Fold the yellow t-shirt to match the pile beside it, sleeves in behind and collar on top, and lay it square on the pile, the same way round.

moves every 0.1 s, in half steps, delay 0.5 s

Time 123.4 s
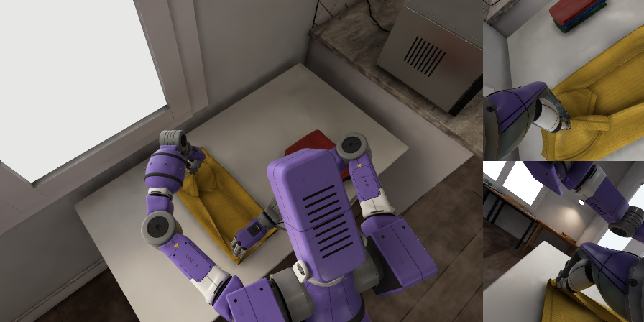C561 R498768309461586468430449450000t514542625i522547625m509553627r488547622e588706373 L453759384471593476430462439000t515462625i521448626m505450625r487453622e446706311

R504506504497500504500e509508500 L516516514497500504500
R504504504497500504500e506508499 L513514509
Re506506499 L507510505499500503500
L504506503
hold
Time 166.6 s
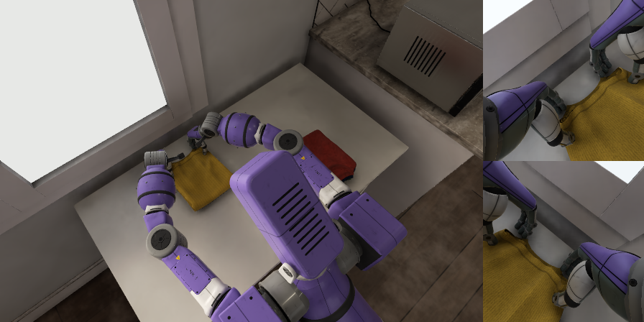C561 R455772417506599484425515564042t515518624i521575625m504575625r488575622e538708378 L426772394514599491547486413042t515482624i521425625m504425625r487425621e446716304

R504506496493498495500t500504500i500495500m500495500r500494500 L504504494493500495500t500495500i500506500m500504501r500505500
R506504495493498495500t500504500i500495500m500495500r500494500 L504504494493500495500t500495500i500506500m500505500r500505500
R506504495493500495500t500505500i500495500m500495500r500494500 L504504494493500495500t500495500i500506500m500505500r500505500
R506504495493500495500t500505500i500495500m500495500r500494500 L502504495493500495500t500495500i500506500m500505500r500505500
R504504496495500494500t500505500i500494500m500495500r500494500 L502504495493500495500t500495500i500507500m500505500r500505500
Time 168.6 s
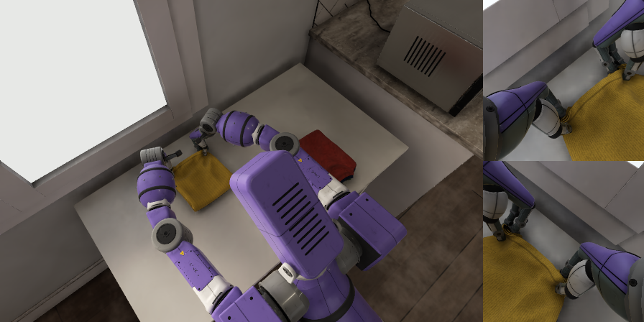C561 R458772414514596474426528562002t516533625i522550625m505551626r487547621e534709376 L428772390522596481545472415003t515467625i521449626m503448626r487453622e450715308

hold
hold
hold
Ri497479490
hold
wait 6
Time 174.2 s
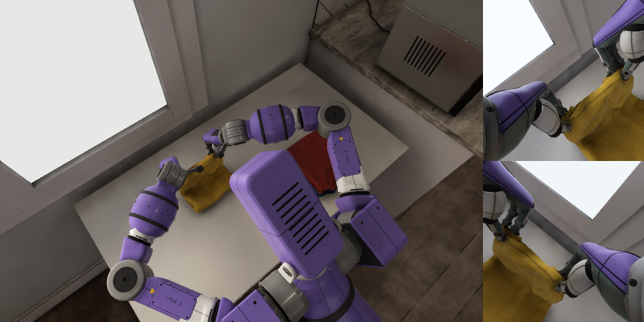C561 R474744394498600494425502566000t516535625i521551626m502549626r487547621e569684387 L445744370506600501549498413002t516466625i522449626m506448626r487453622e429703276

R518464478506500504500 L518464478504500504500
R516464479504500504500 L516464479504500504500
R516462479504502504500m503489494e519492497 L516464479504500504500e498478487
R517462480506502504500e518500500 L517462480507500505500e500476487
R515462481506500504500e515500499 L513460482
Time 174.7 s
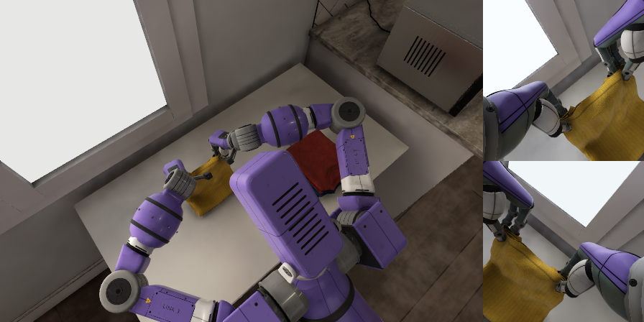C561 R480734387493600500425495566000t516535625i521551626m502549626r487547621e576678385 L450734363502600507549505413002t516466625i522448626m506448626r487453622e428699271

R513460482504500504500e513500498 L513460482504500503500
R512458483504500503500e509502500 L513460482504500504500
R513458485504500503500e507504501 L513458485504498504500
R511458486504500503500e505504502 L511456486504500503500
R511456486504500503500e506498499 L511454486504500503500
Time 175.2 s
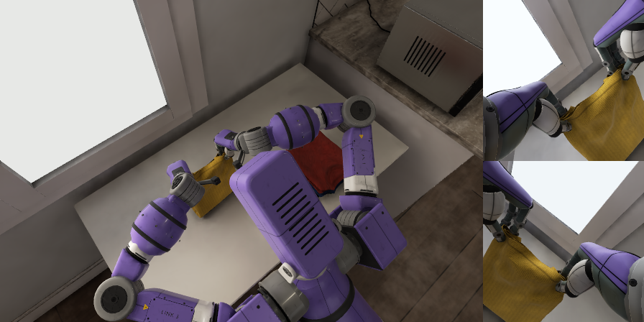C561 R485724382489599506426488566000t516535625i521551626m502549626r487547621e581676385 L454724358497599512548512413002t516465625i522448626m506448626r487453622e427694267

R511456486505500502500e504496498 L511454486504500504500
R510454488506500504500e503502501 L512454488504500504500
R509460491 L509460491504500503500
R505468493501500502500 L505468493503500501500
R502474495503500501500 L503474496
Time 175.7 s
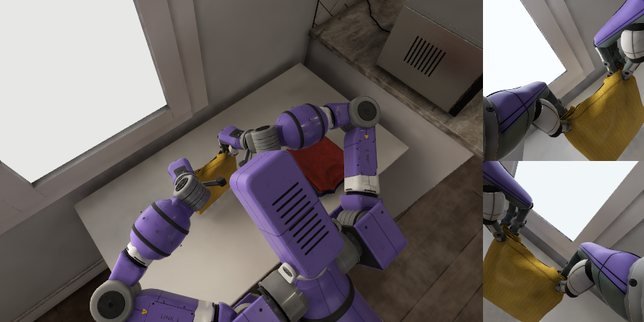C561 R488713378486599509426483565000t516535625i521552626m502549626r487547621e584676385 L457713354494599516548517414002t516465625i522448626m506448626r487453622e428689266

R503482496503500501500 L503482496501500502500
R502490499 L502490499
hold
hold
hold
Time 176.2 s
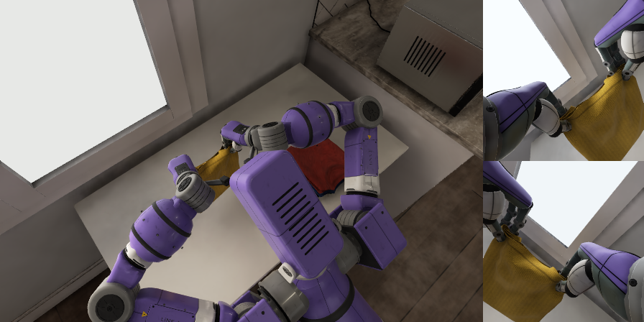C561 R489703376484598513426479564000t516536625i521552626m502549626r487547621e584675384 L459702351492598519548521415002t516465625i522448626m506448627r487453622e429684265

hold
hold
hold
hold
hold
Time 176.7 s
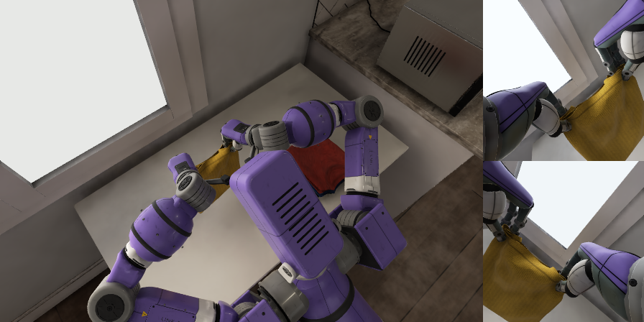C561 R490701375483598513427479564000t516536625i521552626m502549626r487547621e584674384 L460701351491598519548521415002t516465625i522448626m506448627r487453622e429683265

hold
hold
B499499500
B497496500
B493492500
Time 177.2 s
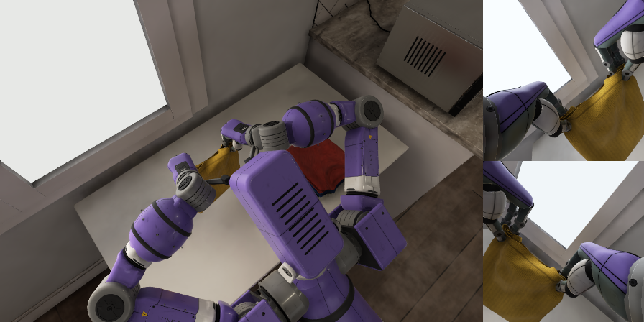C561 R490701375483598513427479564000t516536625i521552626m502549626r487547621e584674384 L460701351491598519548521415002t516465625i522448626m506448627r487453622e429683265

B489488500
R504498498 L504498498 B485483500
B482479501
B478475501
B475471500
B474469500
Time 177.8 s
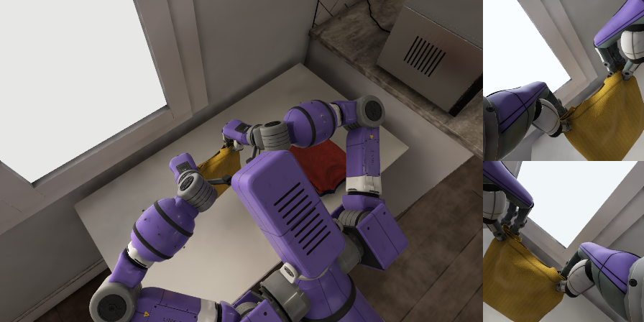C561 R492701375483598513426479564000t516536625i521552626m502549626r487547621e588674384 L462701351491598519548521415002t516465625i522448626m506448627r487453622e433683265

B472467501
B470465501
B468463500
B467462500
B467463501
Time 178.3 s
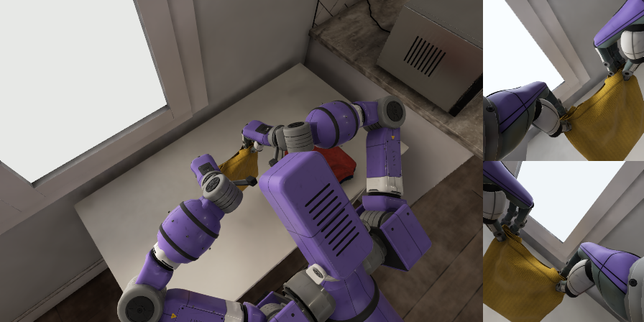C561 R510701374483598513426479564000t516536625i521552626m502549626r487547621e607674383 L480701350491598519548521415002t516465625i522448626m506448627r487453622e452683264

B467462501
B469464501
B470465500
B471466500
B473469500
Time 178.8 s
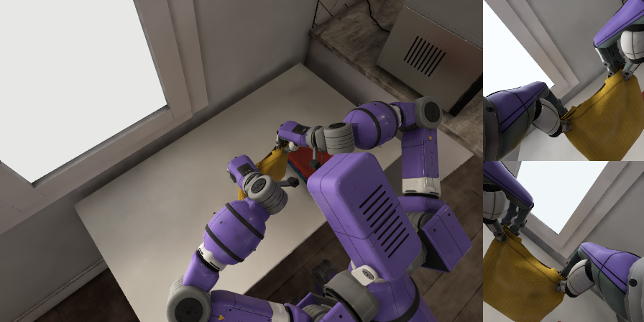C561 R535701373483598513426479564000t516536625i521552626m502549626r487547621e633674382 L506701349491598519548521415002t516465625i522448626m506448627r487453622e478683263

B476472501
B479475501
B482479501
B485483500
B488487500
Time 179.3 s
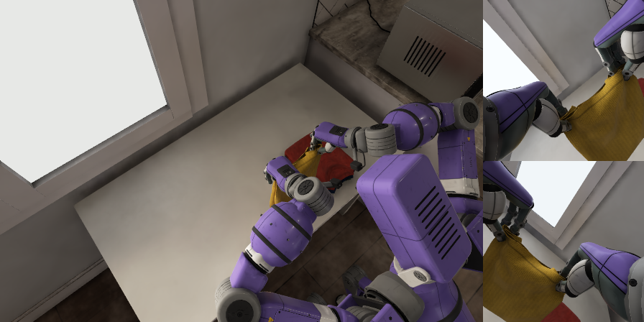C561 R561701372483598513426479564000t516536625i521552626m502549626r487547621e657674382 L531701348491598519548521415002t516465625i522448626m506448627r487453622e503683262

B492491500
B497495500
hold
hold
hold
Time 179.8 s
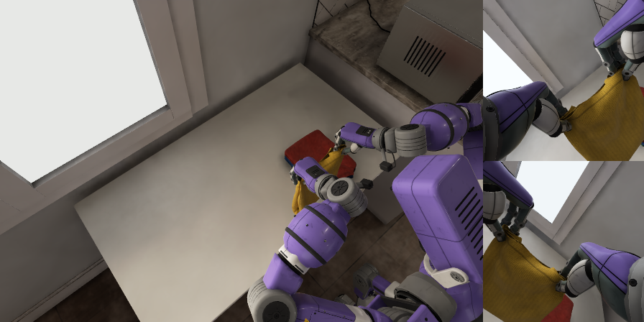C561 R576701372483598513426479564000t516536625i521552626m502550626r487547621e671674381 L546701347491598519548521415002t516465625i522448626m506448627r487453622e517683261

hold
hold
hold
hold
hold
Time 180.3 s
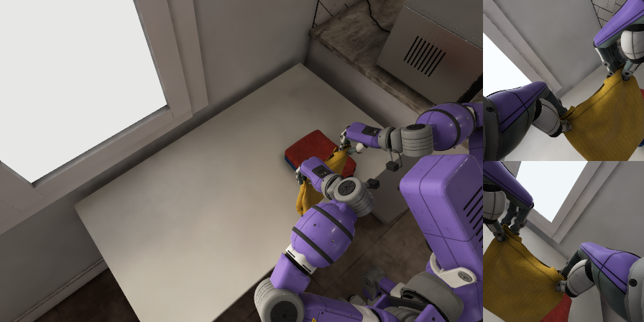C561 R578701372483598513426479564000t516536625i521552626m502550626r487547621e672674381 L548701348491598519548521415002t516465625i522448626m506448627r487453622e518683262

hold
hold
hold
hold
hold
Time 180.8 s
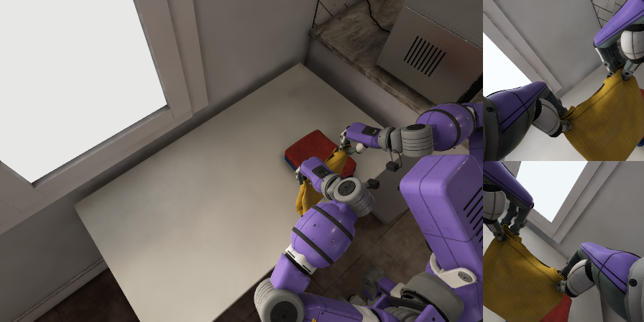C561 R578701372483598513426479564000t516536625i521552626m502550626r487547621e672674381 L548701347491598519548521415002t516465625i522448626m506448627r487453622e519683261

hold
hold
hold
R500500504 L500500504
R501500511 L499500512
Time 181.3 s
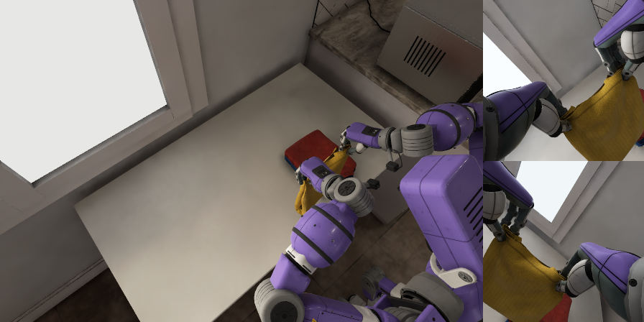C561 R578701372483598513426479564000t516536625i521552626m502550626r487547621e672674381 L548701347491598519548521415002t516465625i522448626m506448627r487453622e519683261

R500500518 L500500518
R500498522 L502500521
R499498525 L500500527
R500500527 L499498530
R501500533501502502500 L499498534501502502500
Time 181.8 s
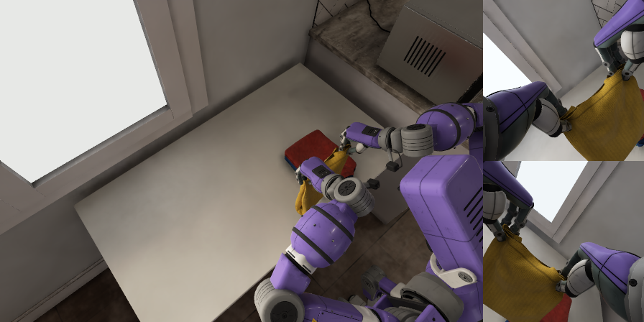C561 R578701372483598513426479564000t516536625i521552626m502550626r487547621e673675381 L548701348491598519548521415002t516465625i522448626m506448627r487453622e519683262

R501500538 L498500537
R499498543 L499500543
R498498546 L496500546
R498500550 L495500549
R497500553501502502500 L496498551503500501500
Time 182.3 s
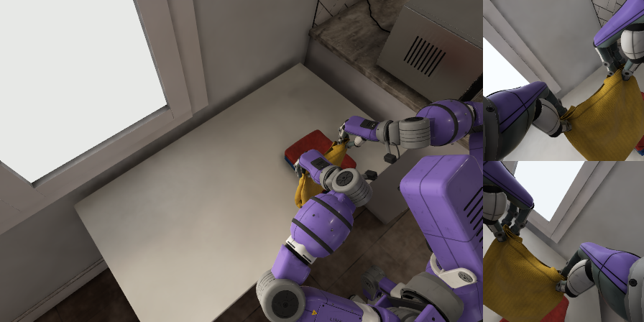C561 R578701379483598513426479564000t516536625i521552626m502550626r487547621e675677382 L548701355491598519548521415002t516465625i522448626m506448627r487453622e520683268

R496500551 L497498553e516494532
R495498549 L494500552503502501500
R495500549500502500500 L494498550
R494500550 L494500550
R494500547501502502500 L493500548501500502500
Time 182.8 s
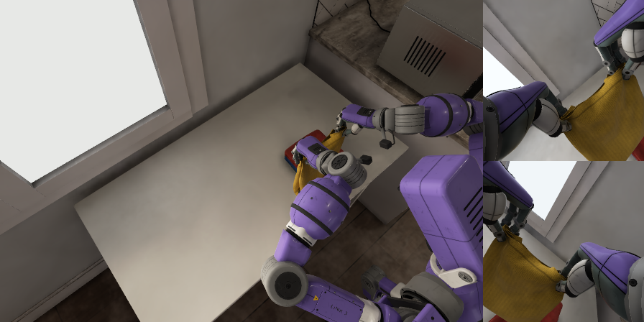C561 R577701391483598513427478564000t516536625i521552626m502550626r487547621e676680383 L547701367491598519548521415002t516465625i522448626m506448627r487453622e523683278

R494500547e494500501 L493500548
R493500548 L491500549
R491500549503502501500 L491500549503502501500
R490502552 L490502552504502503500
R490500552504500503500 L489502555
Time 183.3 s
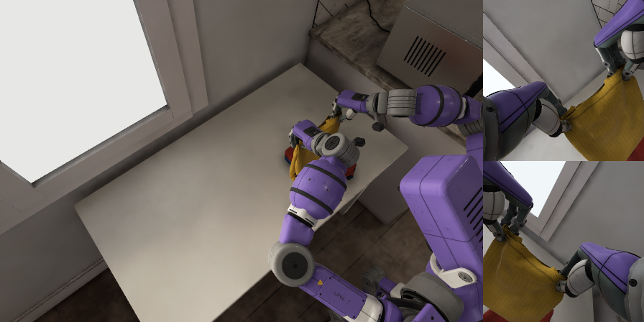C561 R576701405482598513428478566000t516536625i521552626m502550626r487547621e674682384 L545701381490597520547522414002t516465625i522448626m506448627r487453622e528683287

R491500554 L489502555
R489502555 L489502555504500503500
R488504553501502502500 L488502553e536500536
R487504551504502503500 L486504554504500503500e539498534
R488506548504502503500 L486504549
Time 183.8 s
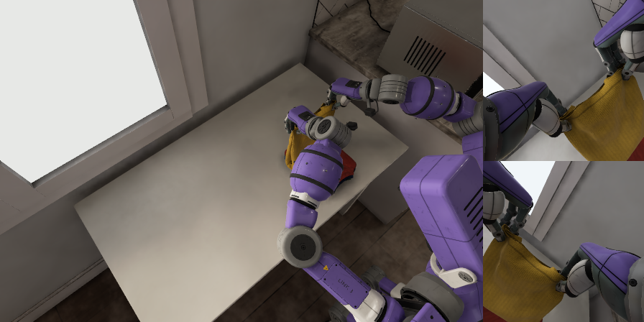C561 R573701419482597515429477566000t516536625i521552626m502550626r487547621e671683384 L543701395489597521545524414002t516465625i522448626m506448627r487453622e535684297

R488506544 L488504544504500503500
R488506539503502501500 L488506539
R489506532504502503500 L487506533504502503500
R490508525 L488506526
R489508519 L490508521
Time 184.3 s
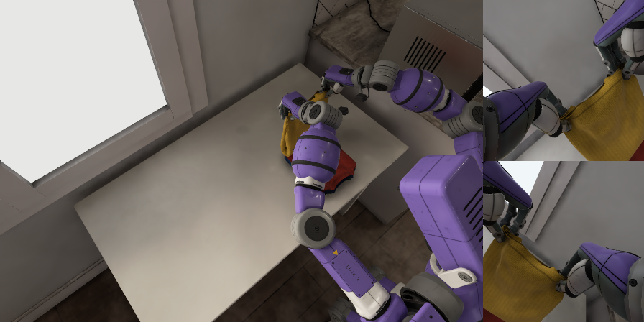C561 R570702433480597516429475566000t516536625i521552626m502550626r487547621e664684385 L539702410488597522545525414002t516465625i522448626m506448627r487453622e546684307

R491510513 L492512515e520498508
R492514511 L492514511
R495516507 L492514506
R496518504 L496516506
R497514504 L497514504
